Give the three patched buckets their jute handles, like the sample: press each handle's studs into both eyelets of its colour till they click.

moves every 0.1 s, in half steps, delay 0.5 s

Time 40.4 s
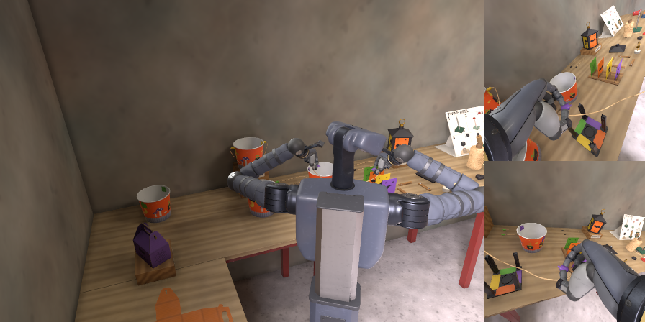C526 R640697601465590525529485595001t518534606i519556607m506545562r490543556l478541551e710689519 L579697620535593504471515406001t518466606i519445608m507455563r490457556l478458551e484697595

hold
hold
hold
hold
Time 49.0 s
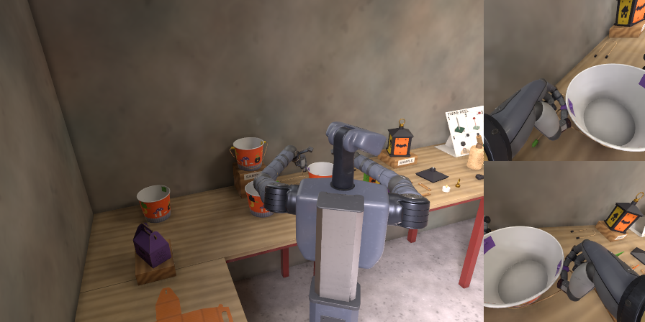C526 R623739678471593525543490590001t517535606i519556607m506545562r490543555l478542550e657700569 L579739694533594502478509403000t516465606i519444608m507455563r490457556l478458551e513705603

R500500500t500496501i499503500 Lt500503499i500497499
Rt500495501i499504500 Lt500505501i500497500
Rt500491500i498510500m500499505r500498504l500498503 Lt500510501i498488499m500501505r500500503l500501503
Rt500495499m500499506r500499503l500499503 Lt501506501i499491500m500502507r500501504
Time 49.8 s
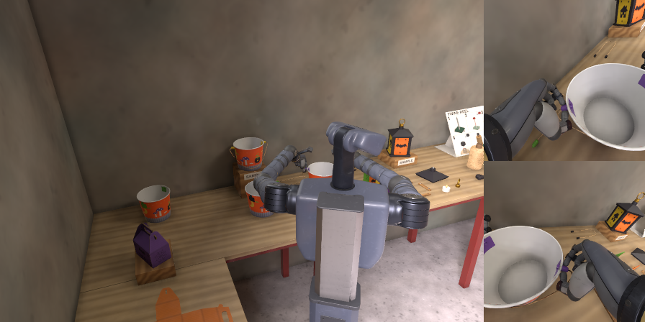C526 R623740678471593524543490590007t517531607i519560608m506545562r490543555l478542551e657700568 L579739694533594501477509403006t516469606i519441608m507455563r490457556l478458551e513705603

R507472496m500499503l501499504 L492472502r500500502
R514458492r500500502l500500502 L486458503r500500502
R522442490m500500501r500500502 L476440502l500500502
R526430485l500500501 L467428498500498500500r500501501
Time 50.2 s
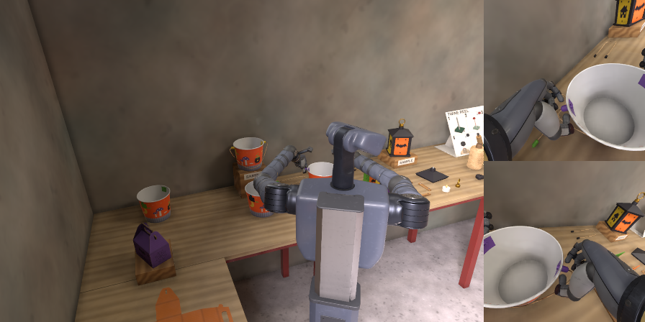C526 R623740678471592524543490590016t517525606i517568608m506545569r490541562l478541555e657700568 L579739694533594501477509403015t517475607i517432608m507457572r490459562l478461556e513705603

R529432479r500500502 L450424484501492502500r500501501e447472495
R527440471497498499500e542470488 L434426468502488503500l501500501
R523456464 L419434449502482503500
R521468460499498498500 L412442433502480503500
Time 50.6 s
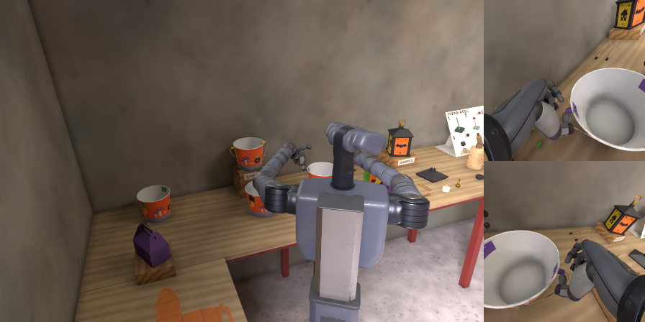C526 R624734677471592524543490590015t517526606i517568608m506543574r490541564l479539559e659698568 L577734695533594501477509403015t517474606i517432608m507456574r490459564l478461558e512703603

R520476459499498498500 L407448424503478505500
R521478456499498498500 L406450422503476505500
R520480454499498498500 L405450420501476506500
R519480457498498497500 L405450420500476504500
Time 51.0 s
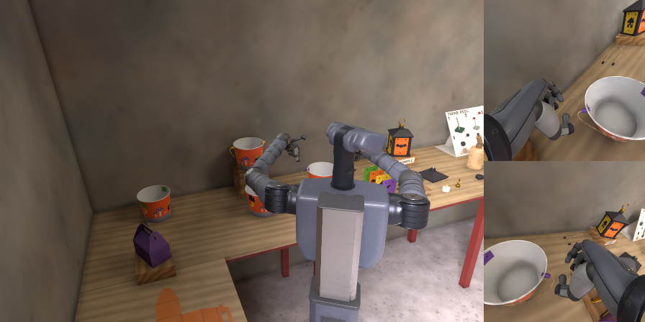C526 R630720673471593524542490590015t517526606i517568608m506543574r490541566l479539560e667692566 L566718692532595504482510402015t517474606i517432608m507456574r490460566l478461559e501697602

R519478457 L405450420500474504500
R519478457499498498500 L405450420499474507500e427460435
R519480457497498499500 L405450420499476507500
R519478457497498499500 L406450422499476507500
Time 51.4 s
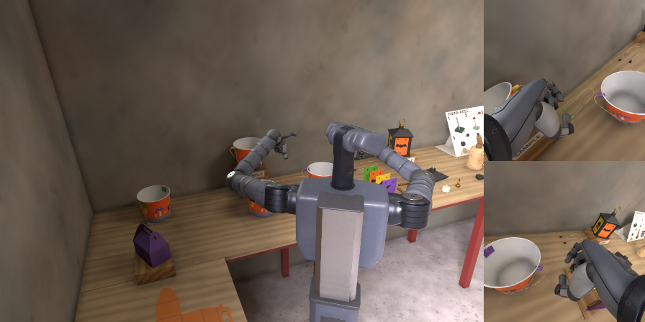C526 R635714664472593523541490591015t517526606i517568608m506543574r490541566l479539560e677691561 L546706676527595512499513401015t517474606i517432608m507456574r490460566l479461560e480695593

R519478457499498498500 L406450422498476505500
R519480457498498497500 L404450423498476505500
R520482454 L401456429499476507500
R523482451499498498500e533486465 L399466438499474507500
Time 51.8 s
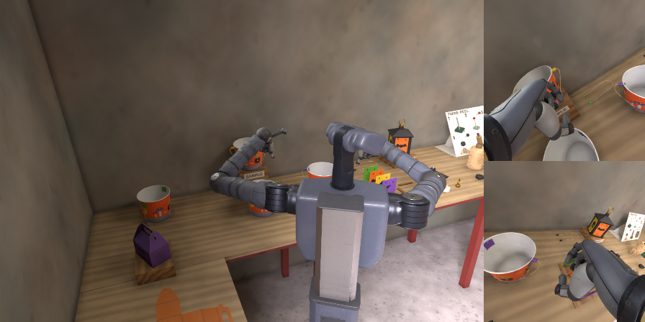C526 R639709654474594522540490591015t517526606i517568608m506543574r490541566l479539560e685690555 L525695659520596518517515403015t517474606i517432608m507456574r490460566l479461560e463688580

R525486447499496498500 L392482455498474505500
R527488441498496497500 L387498474498474505500
R528492439 L381516491498474505500
R530494435498498497500 L376528503499474507500
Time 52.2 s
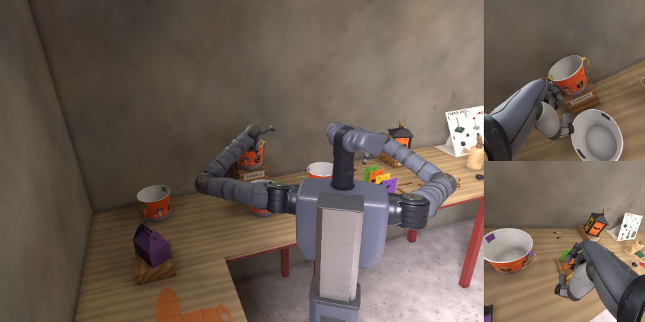C526 R644705645475595521539490592015t517526606i517568608m506543574r490541566l479539560e691689550 L504684642512597522534517407015t517474606i517432608m507456574r490460566l479461560e451679563

R531494432498498497500 L373532507498474508500e496482452
R531494432498498497500 L373532507498474508500e499490469
R529494433498496497500 L374534509499474507500e500492479
R531494432498496497500 L374536509499474507500e501496493
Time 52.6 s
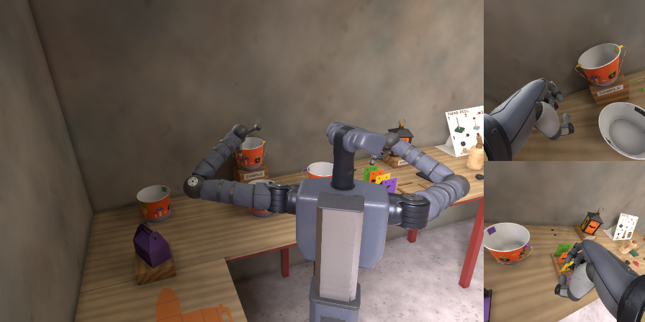C526 R649702633476595520537490593015t517526606i517568608m506543574r490541566l479539560e699687541 L481680632504597523551518416015t517474606i517432608m507456574r490460566l479461560e444671542

R531494432496498497500 L374534509499474507500
R531494432496498497500 L372534510498472505500
R531494432498496497500 L372534510497472506500
R529494433498496497500 L375534510498474508500
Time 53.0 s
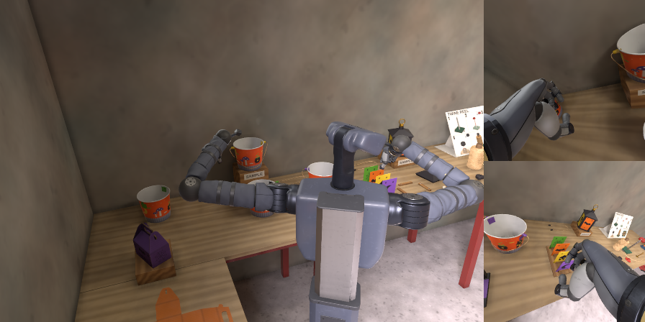C526 R656700618478596519535489593015t517526606i517568608m506543574r490541566l479539560e707687528 L453687633494597522565520427015t517474606i517432608m507456574r490460566l479461560e443666531

R530496435498498497500 L378536511497474506500
R529496438498498497500 L385540512497476506500
R522496449 L405552510498480505500
R517496461497498499500 L429564508498484505500
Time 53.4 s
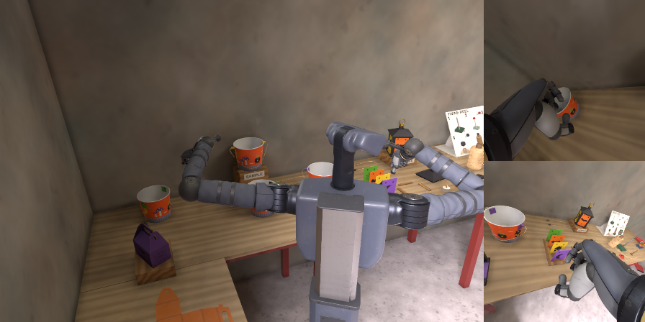C526 R663699603481597517533490594015t517526606i517568608m506543574r490541566l479539560e712685513 L425694634487597518578522441015t517474606i517432608m507456574r490460566l479461560e443666531

R512498477 L457576506497490504500
R506498490 L481584506499494503500
R503500496 L494578506501498502500
L499564503
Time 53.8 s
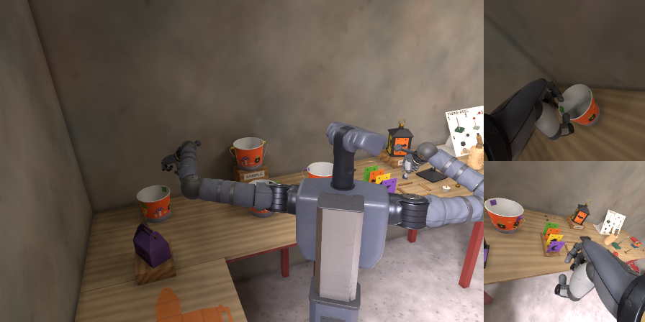C526 R669698589483597516531490594015t517526606i517568608m506543574r490541566l479539560e715682496 L398702636480597512587524456015t517474606i517432608m507456574r490460566l479461560e444669539

L502542499
L502524499
L503510501
hold
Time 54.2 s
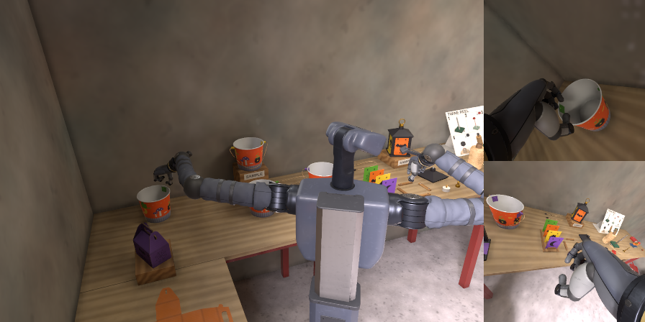C526 R672697583483597515530490595015t517526606i517568608m506543574r490541566l479539560e715681488 L386717636477597509589525463015t517474606i517432608m507456574r490460566l479461560e445672545

hold
hold
L501508502
L501518502
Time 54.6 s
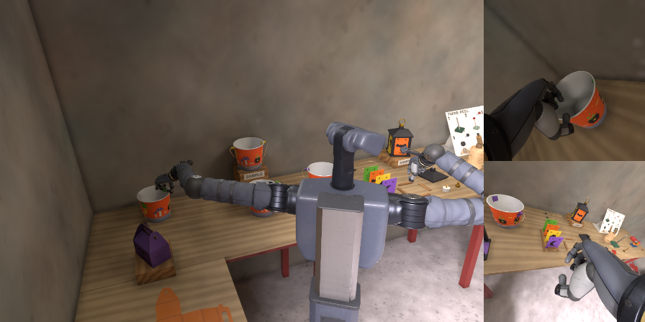C526 R672697583483597515530491595015t517526606i517568608m506543574r490541566l479539560e715680488 L386728636476597509589526463015t517474606i517432608m507456574r490460566l479461560e445673547

L501528502
L501534502
L501536502
L501532502
L501522502
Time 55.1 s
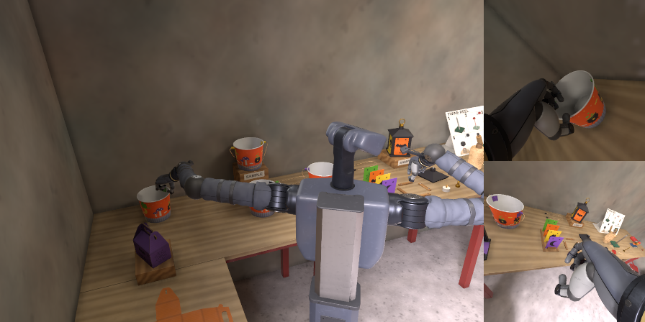C526 R672697583483597515530491595015t517526606i517568608m506543574r490541566l479539560e715680488 L386729637476597510589526463015t517474606i517432608m507456574r490460566l479461560e445674547

L500512500
hold
hold
L502500499
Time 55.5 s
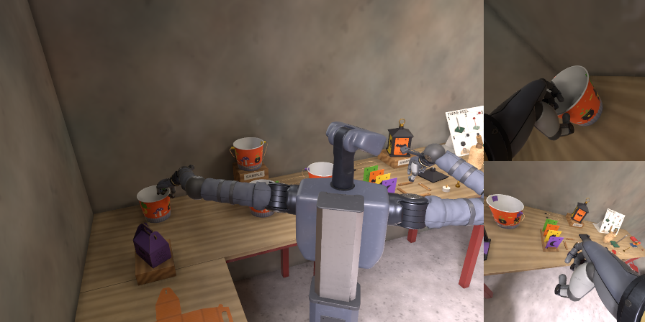C526 R672697583483597515530491595015t517526606i517568608m506543574r490541566l479539560e715680488 L387736637476597509589526463015t517474606i517432608m507456574r490460566l479461560e446675549

hold
Lt500496500i500504500
L499502498t500495500i500505500
hold
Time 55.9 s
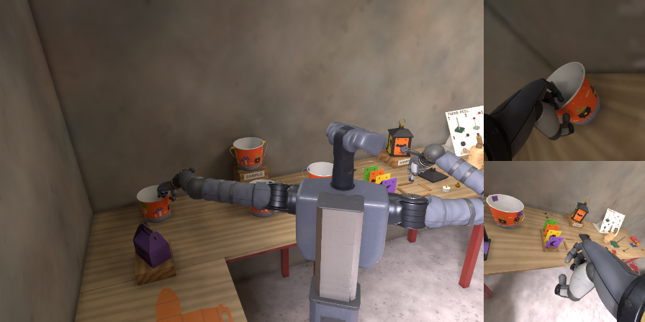C526 R672697583483597515530491595015t517526606i517568608m506543574r490541566l479539560e715680488 L387739637476597509589526463015t517474606i517432608m507456574r490460566l479461560e446676550

Li501505500m499500501
L498502501i500505500
Lt500498500i500505500
Lt500497500i500505500m500500501
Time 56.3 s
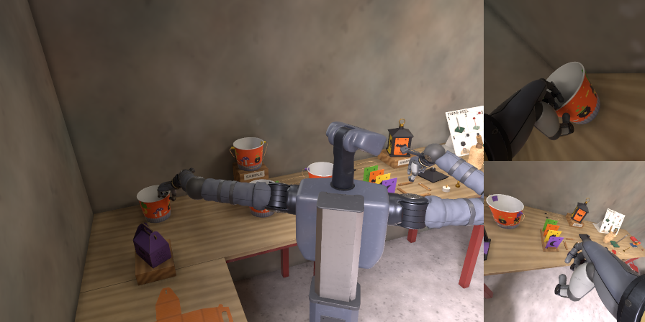C526 R672697583483597515530491595015t517526606i517568608m506543574r490541566l479539560e715680488 L387739637476597510589526463013t517473606i517434608m507456574r490460566l479461560e446676550

Lt501496500i501505500
Li501505500
Lt501497500i501505500
Lt500497500i500505500
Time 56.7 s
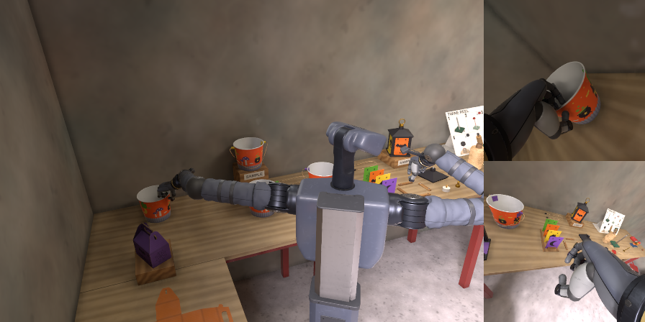C526 R672698583483597515530491595015t517526606i517568608m506543574r490541566l479539560e715680488 L387739637476597509589526463006t517469606i518440608m506457573r490460566l479461560e446676550

Lt500497500
Lt499497500
L500496500t499496500i500501499
L500490500t500500499
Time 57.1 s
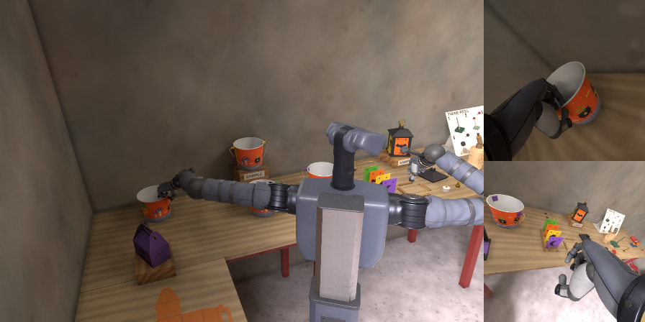C526 R672698583483597515530491595015t517526606i517568608m506543574r490541566l479539560e715680488 L387739637476597509589526463000t518465606i519445608m506457573r490460566l479461560e446676550

L502480499t501498498i501504497m500500499r500500499l500500499
L507474496t501495496i501508495m500500497r500500497l500500497
L517472490t501492496i502509495
L531478485500502500500t501492496m500500497r500500497
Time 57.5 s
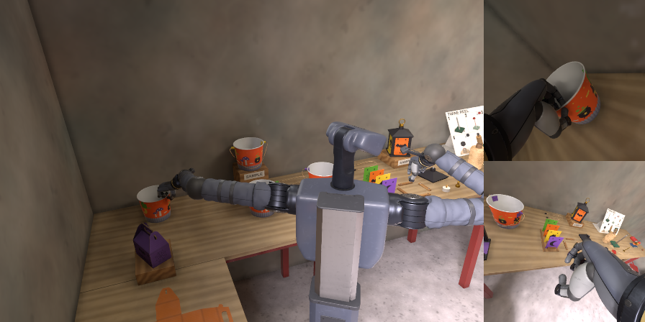C526 R672697583483597515530491595015t517526606i517568608m506543574r490541566l479539560e715680488 L387739637476597509589526463000t517462607i519448609m506457573r490460566l479461560e446676550

L546486476500504500500m500500497r500500497l501499498
L560494471500504500500t501491495m500500497l501499498
L565498468500504500500m500500497r500500497l501499498
L569498468500504500500m500500497r500500497l500500498e496478461
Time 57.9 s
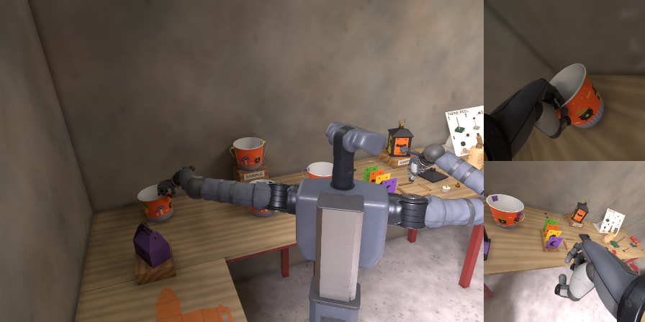C526 R672697583483597515530491595015t517526606i517568608m506543574r490541566l479539560e715680488 L388735637476597509589526463000t518462606i519450607m506457572r490460564l479461558e446675548

L569500468499506498500
L569500468m500500497r500499497l500500498
L568500466499504498500
L569500468500506500500
